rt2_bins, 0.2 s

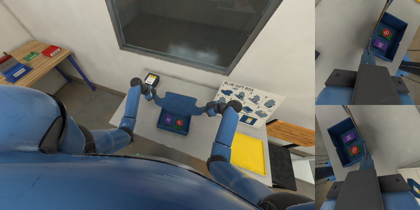R 558 -156 208, 19 57 -80, 96 -30 2, 2. L 557 157 208, 19 -57 -80, -95 -30 -2, 2. Base. Head 17 59. Camera 94 20 925, 49 15 -86, 29 -96 0

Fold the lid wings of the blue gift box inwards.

0 123 130 127 129 126 101 255 122 126 128 128 126 156 255 128 128 128 128 128
